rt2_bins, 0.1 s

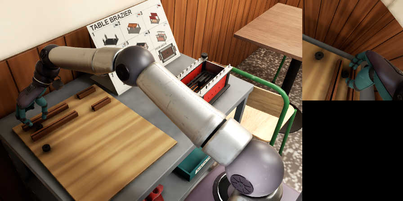R 738 189 62, 0 0 -100, 21 98 0, 34, tips 15 22 124, 24 71 125, 7 71 125, -10 40 66, -21 39 59. Base. Camera -30 397 738, 53 -54 -65, -71 -70 0

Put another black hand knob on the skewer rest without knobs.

0 128 128 122 128 128 128 187 128 128 128 128 128 128 128 128 128 128 128 128 128 128 128 128 128 128
